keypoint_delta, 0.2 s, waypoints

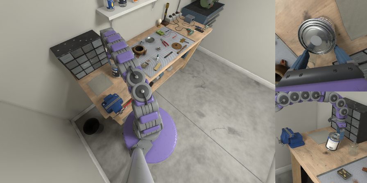R -226 677 691, 2 100 1, -92 2 -39, 84. Base. Camera 804, 0 88 47, 100 0 0

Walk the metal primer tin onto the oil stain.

R500508491479503516511499479 B500500500
